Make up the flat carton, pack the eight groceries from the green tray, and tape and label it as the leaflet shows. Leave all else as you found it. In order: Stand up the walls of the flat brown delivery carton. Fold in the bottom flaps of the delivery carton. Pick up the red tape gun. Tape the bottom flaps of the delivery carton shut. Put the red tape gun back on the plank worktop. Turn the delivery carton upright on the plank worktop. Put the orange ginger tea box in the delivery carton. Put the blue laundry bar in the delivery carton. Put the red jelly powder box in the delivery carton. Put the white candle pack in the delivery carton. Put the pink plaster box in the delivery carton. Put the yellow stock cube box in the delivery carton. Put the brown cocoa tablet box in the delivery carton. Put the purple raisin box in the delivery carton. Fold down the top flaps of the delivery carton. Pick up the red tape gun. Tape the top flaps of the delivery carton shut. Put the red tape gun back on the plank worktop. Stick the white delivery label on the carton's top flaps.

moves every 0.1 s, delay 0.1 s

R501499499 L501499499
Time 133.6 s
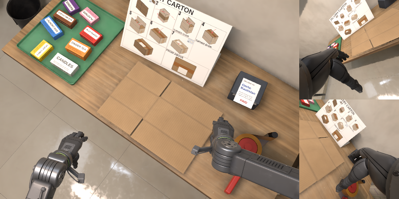C569 R555738311500600500523500597080t513490603i518589604m503590605r489590602l476588586e611670248 L444746300500600500477500403081t513510603i518411604m503410605r489410602l476412586e422709205

R501497499 L501497499
R501493499e499494501 L501492499e500494501
R501486499e499486501 L501485499e500486500
R501477499e499478501 L501477498e500478500
R501470498e500473500 L501470498e500473500
R501465498e500471499 L501465498e500471501
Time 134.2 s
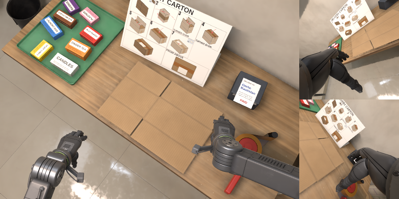C569 R555734311500600500523500597080t513490603i518589604m503590605r489590602l476588586e611666248 L444742300500600500477500403081t513510603i518411604m503410605r489410602l476412586e422705206

R501466498e500471499 L500466499e500471501
R501468499e499472500 L501468499e500472501
R501472499e499473501 L501472499e500473501
R501473499e499473501 L501472499e500473501
R501473499e499473501 L501472499e500473500
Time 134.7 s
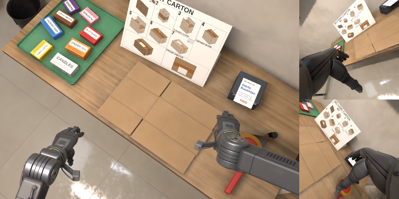C569 R555722311500600500523500597080t513490603i518589604m503590605r489590602l476588586e611655248 L444730300500600500477500403081t513510603i518411604m503410605r489410602l476412586e422694206

R501472498e499473501 L501471499e500473500
R501472498e499473501 L501472499e500473500
R500472498e499473501 L501472499e500473500
R500472499e499473501 L501472499e500473500
R501473499e499473501 L500472499e500473500
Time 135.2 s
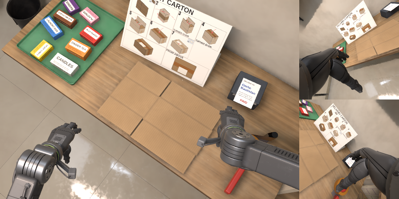C569 R555711311500600500523500597080t513490603i518589604m503590605r489590602l476588586e611644248 L444719300500600500477500403081t513510603i518411604m503410605r489410602l476412586e422683206

R501473499e499473501 L500473498e500473500
R501477498e498473502 L501476498e500473500
R501482498e498478502 L501482498e500477499
hold
hold
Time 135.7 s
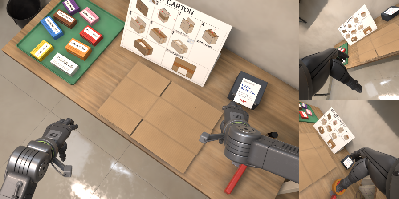C569 R555701311500600500523500597080t513490603i518589604m503590605r489590602l476588586e611633248 L444709300500600500477500403081t513510603i518411604m503410605r489410602l476412586e422673205

hold
hold
hold
B500504498
B500510496
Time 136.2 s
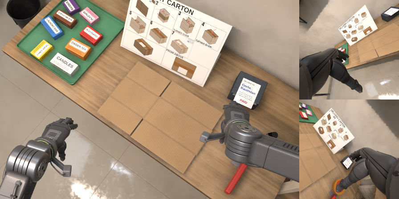C569 R555700311500600500523500597080t513490603i518589604m503590605r489590602l476588586e611632248 L444708300500600500477500403081t513510603i518411604m503410605r489410602l476412586e422671205

B500516493
B501522491
B501528489
B501533487
B501538484
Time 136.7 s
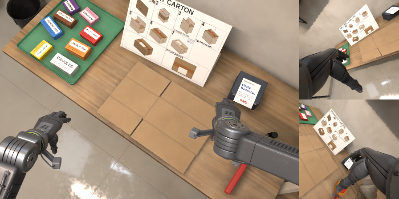C569 R548700314500600500526500597080t513490603i518589604m503590605r489590602l476588586e603632249 L437708306500600500474500403081t513510603i518411604m503410605r489410602l476412586e413671211

B502543482
B502548480
B502552479
B502555477
B503558476
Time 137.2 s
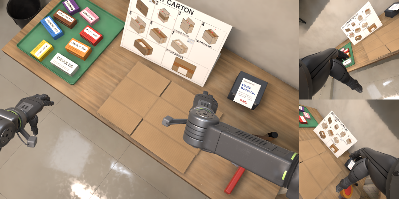C569 R533700320500600500533500594080t513490603i518589604m503590605r489590602l476588586e584632251 L422708320500600500467500406081t513510603i518411604m503410605r489410602l476412586e392671226

B503560475
B503562475
B503563475
B503563474
B503562474
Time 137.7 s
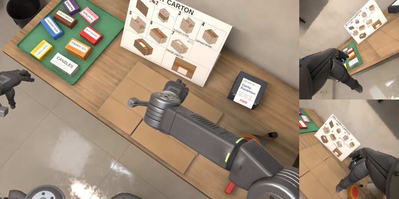C569 R514700330500600500541500591080t513490603i518589604m503590605r489590602l476588586e559632257 L403708340500600500459500409081t513510603i518411604m503410605r489410602l476412586e365671249

B502562474
B502561475
B502559476
B503556477
B503552478
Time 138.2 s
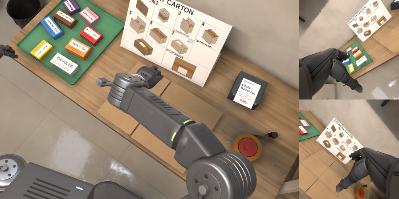C569 R496700341500600500550500587080t513490603i518589604m503590605r489590602l476588586e534632264 L386708362500600500450500413081t513510603i518411604m503410605r489410602l476412586e340671275

B502548480
B501544482
B501540484
B501535486
B501530488
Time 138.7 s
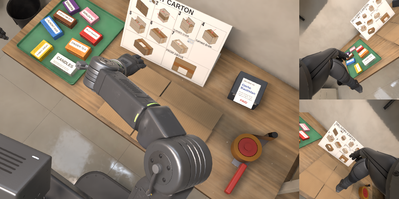C569 R483700351500600500556500583080t513490603i518589604m503590605r489590602l476588586e516632272 L375708379500600500444500417081t513510603i518411604m503410605r489410602l476412586e323671296

B501524490
B501518492
B501511495
B500505498
hold
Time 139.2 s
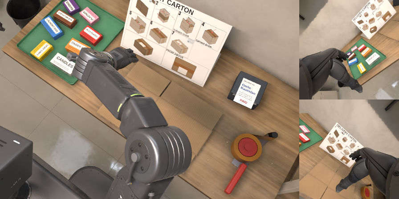C569 R478700355500600500558500581080t513490603i518589604m503590605r489590602l476588586e507632276 L371708387500600500442500418081t513510603i518411604m503410605r489410602l476412586e315671307

hold
hold
hold
R507504497499504512500 L517517503498511499500
R515508494497508523500 L536533505497523499500
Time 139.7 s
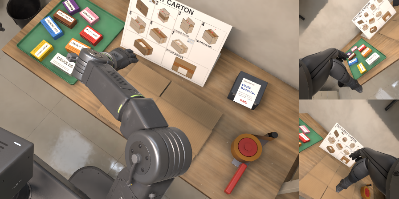C569 R478700355500600500558500581080t513490603i518589604m503590605r489590602l476588586e506632276 L371708387500600500442500419081t513510603i518411604m503410605r489410602l476412586e315671307

R522512491496512533500 L552546506496532499500
R525514491496513537500 L559551507496536499500
R525514491496514538500 L560554507497536498500
R524514490496514538500 L560554506498536498500
R522514489496514537500 L559554504499535497500
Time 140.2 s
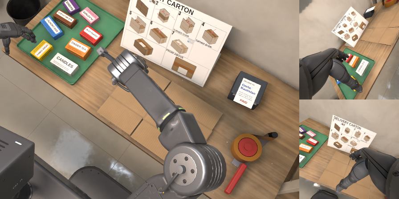C569 R485705352456590499563532571080t513490603i518589604m503590605r489590602l476588586e524642271 L392727389500600494413497451081t513510603i518411604m503410605r489410602l476412586e319678325

R522515489496515537500e541541476 L559555503500534498500
R522516489497515537500 L560554502501533498500
R522517488497515538500 L561555502501533499500
R521519488497515538500 L561554501502532499500
R521520487497515537500 L561554500503532500500
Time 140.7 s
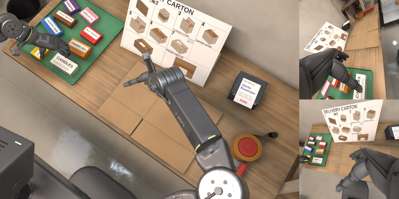C569 R492710349418557509551565557080t513490603i518589604m503590605r489590602l476588586e540658261 L415749391499600493400499496081t513510603i518411604m503410605r489410602l476412586e333692348

R519520487496515537500 L561553500504531500500
R518520486497515537500 L560554500505531500500e567540533
R517521485497516537500 L560554498505530500500e570537527
R517521485497517537500 L557551497506529500500
R517522485496517537500 L542536497505521500500
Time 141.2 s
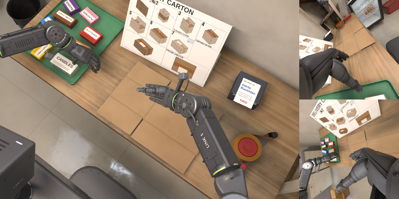C569 R499717345404510527522586546080t513490603i518589604m503590605r489590602l476588586e550679249 L439771392497600498408498538081t513510603i518411604m503410605r489410602l476412586e357708363

R517522485496517536500 L524519498
R516523485496518536500
R515523485496519535500 L501501499
R515523486495520535500
R517523486493521534500
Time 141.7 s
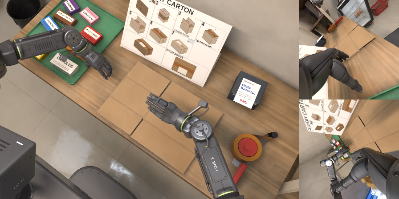C569 R506724340420467549487591540080t513490603i518589604m503590605r489590602l476588586e551697236 L447778391497600502414497551081t513510603i518411604m503410605r489410602l476412586e370714366

R518523487492521534500e493529474
R518523487491521533500e492526474
R518522487489521533500
R518522487488520533500
R519521487486520533500
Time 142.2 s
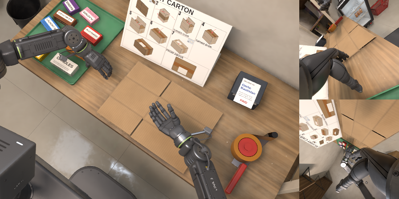C569 R514733336459445573458582538080t513490603i518589604m503590605r489590602l476588586e549710225 L447778391497600502414497551081t513510603i518411604m503410605r489410602l476412586e370714366

R519521488485519532500
R518520488484518532500
R518519489484517532500
R517518489483516533500
R517517490483515533500
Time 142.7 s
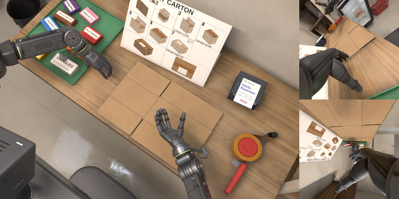C569 R523741332503454589434565536080t513490603i518589604m503590605r489590602l476588586e545716216 L447778391497600502414497551081t513510603i518411604m503410605r489410602l476412586e370714366

R516516490482514533500
R516515490482513534500
R515515491482512534500
R515514492482512534500
R515513492482512534500
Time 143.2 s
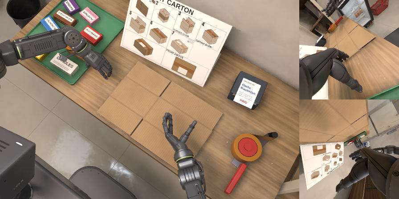C569 R531749328535486593416538538080t513490603i518589604m503590605r489590602l476588586e543717211 L447778391497600502414497551081t513510603i518411604m503410605r489410602l476412586e370714366

R515513492482512534500
R515513493482513534500
R516513493482513533500
R517513493482514533500
R518514493482514533500e503494503
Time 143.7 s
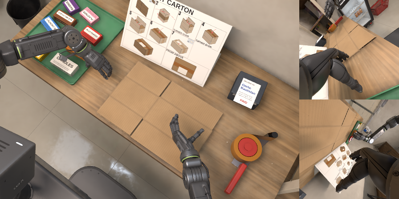C569 R538756325547528584412507547080t513490603i518589604m503590605r489590602l476588586e543714209 L447778391497600502414497551081t513510603i518411604m503410605r489410602l476412586e370714366

R518515494482514533500e502498504
R518516494482515533500
R518517495482515533500
R519519495482515532500
R518520495482515533500
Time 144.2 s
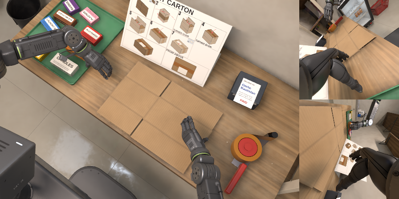C569 R545764323540567562426483565080t513490603i518589604m503590605r489590602l476588586e544713210 L447778391497600502414497551081t513510603i518411604m503410605r489410602l476412586e370714366

R517521496483515533500
R514522496483515534500
R512522497484514534500
R509521498485513535500
R506519499487512533500
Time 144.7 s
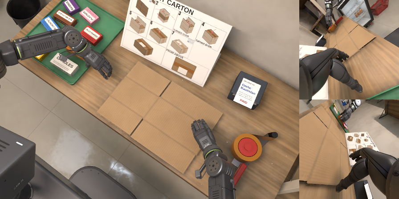C569 R551774320512592538452472583080t513490603i518589604m503590605r489590602l476588586e544717215 L447778391497600502414497551081t513510603i518411604m503410605r489410602l476412586e370714366

R503519500491508525500
R501520500
R500521499
R499521499500501501500
R499516499
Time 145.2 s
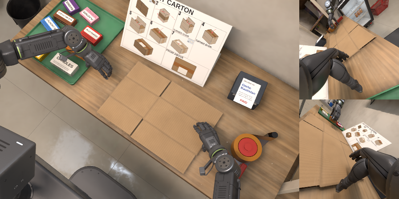C569 R552782320489595529468469589080t513490603i518589604m503590605r489590602l476588586e543723221 L447778391497600502414497551081t513510603i518411604m503410605r489410602l476412586e370714366

hold
hold
R499500499
hold
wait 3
R499499499 L499499499
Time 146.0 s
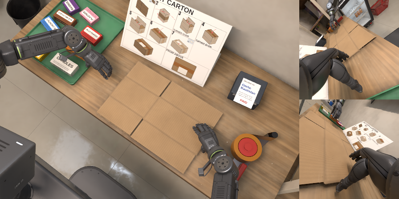C569 R551785320490595529468469590080t513490603i518589604m503590605r489590602l476588586e542725222 L447778391497600502414497551081t513510603i518411604m503410605r489410602l476412586e370714366

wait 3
R499501499
R499503499
R499505499
R499505499
R499505499
R500505499
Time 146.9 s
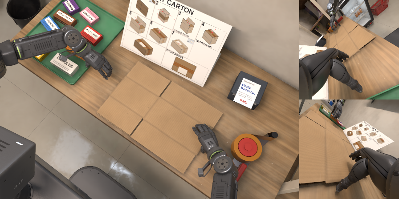C569 R551787320490595529468469590080t513490603i518589604m503590605r489590602l476588586e541726222 L447778391497600502414497551081t513510603i518411604m503410605r489410602l476412586e370714366

R500505500
R500505500
R499505500
R499505499
R499505499
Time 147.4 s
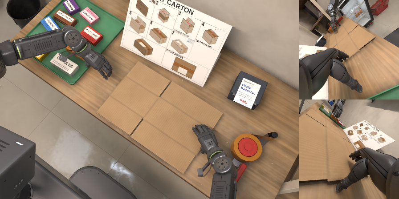C569 R551789320490595529468469590080t513489603i518589604m503590605r489590602l476588586e541727223 L447778391497600502414497551081t513510603i518411604m503410605r489410602l476412586e370714366

R499499499
hold
hold
hold
Rt501500500
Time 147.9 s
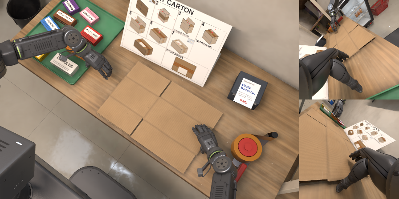C569 R551789320490595529468470590080t512490603i518589604m503590605r489590602l476588586e541727223 L447778391497600502414497551081t513510603i518411604m503410605r489410602l476412586e370714366

hold
L504508497
R499497500 L513527494
R498496500 L518540491
R496497501t499500500 L518539491
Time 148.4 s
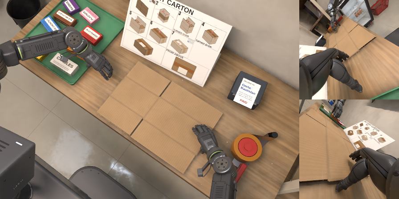C569 R551789320490595529468469590080t513490603i518589604m503590605r489590602l476588586e541727223 L449780391497600502414497551081t513510603i518411604m503410605r489410602l476412586e372715366

R495498500 L513529492
L509516494
R495499501 L505508495
R491500505
R487500508 L501502498
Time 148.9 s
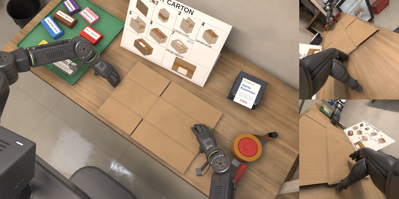C569 R550788320490595529468469590080t513489603i518589604m503590605r489590602l476588586e541727223 L454791388498600502414497551081t513510603i518411604m503411605r489410602l476412586e378721364

R487500509500500501500
R489498507 Lm500497500
R490495506t504505502
R490492506t506508504 Li500498499m500497500
R490490506t508512505
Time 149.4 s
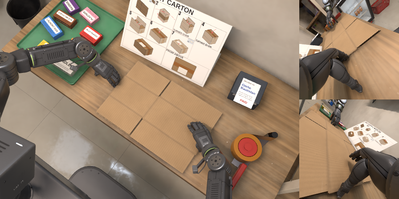C569 R546788323490595529468469590080t507481599i518589604m503590605r489590602l476588586e541727224 L455791388498600501414498551081t513510603i518413605m503412605r489410602l476412586e378722364

R490490506t509515506 Li500497499m500496500
R492490505t510518508 Li500495499m500494500
R494488503t512521509 Li500494498m500493499
R498483501t513524509 Lm500492499
R500479499t514527510 Li500492497m500491498
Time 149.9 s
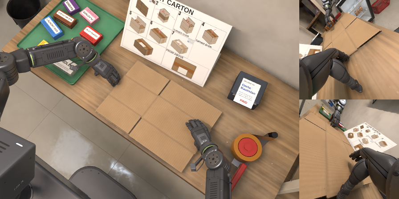C569 R545784324490595529468469590080t507478597i518589604m503590605r489590602l476588586e542725224 L454791388498600502414498550081t513510603i517415606m503414606r489411602l476412586e378722364

R501475499t514528509 Li500491497r500498499
R499473501t514528508 Li500491496m500490498
R495471503t514528507 Li501490496m501489498
R493474504 Li501490496r500498500
R493482504501501501500t513525505 Li501490496m501489498
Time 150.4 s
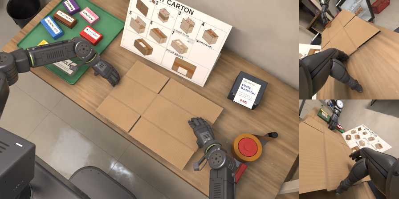C569 R546775323490595529467470590080t511486602i518589604m503590605r489590602l476588586e544721221 L454791388498600502414498550081t513510603i517414605m503413606r489410602l476412586e378722364

Li501489496m501488498
hold
Lm501487498r500498499
Rt513524505 Li501490495m501487497
Rt513523504
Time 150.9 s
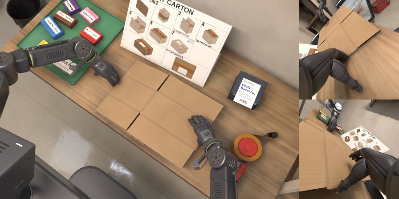C569 R545770324490595529467470590080t512489603i518589604m503590605r489590602l476588586e545719221 L454791388498600502414497550081t513510603i518413605m503412606r489410602l476412586e378722364

Rt510520503 Li501491496m501487497
R494494503t510519503e502496502 Li501494498
R489485506t509518503e504492503 Li500496500m501487497
R483475511 Li500498500m501486497
R477469515t508517503 Li500499500
